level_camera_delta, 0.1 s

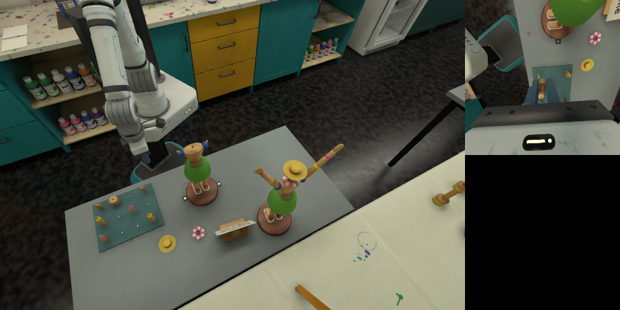R -297 683 466, 0 100 0, 44 0 -90, 16. Base. Camera 1662, 1 82 57, 100 -1 0

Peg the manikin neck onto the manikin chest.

R539452511501499500484 B500500500
